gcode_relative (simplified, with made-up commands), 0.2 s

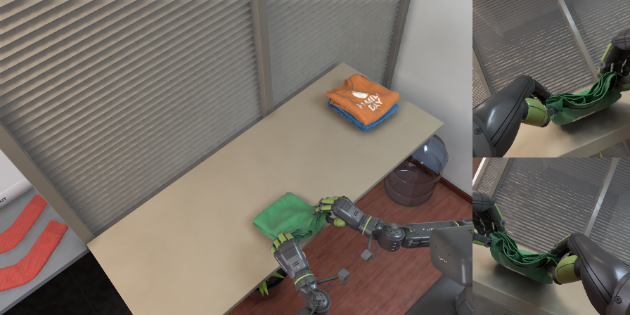R 485 -82 78, 72 36 -59, 63 0 78, 3, tips 17 40 123, 22 58 126, 5 57 125, -12 51 122, -27 53 109. L 490 49 79, 74 -34 -59, -62 1 -79, 1, tips 15 -40 123, 19 -58 125, 4 -55 125, -13 -51 122, -28 -53 110. Base. Camera 35 439 1290, 53 -31 -79, -63 -77 -12

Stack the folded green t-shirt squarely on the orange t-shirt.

T1 G91 G1 X9.9 Y-0.5 Z20.0 A-0.4 B3.5 C-0.1 S0.0
T2 G91 G1 X9.8 Y-0.5 Z20.6 A-0.2 B3.9 C0.4 S0.0
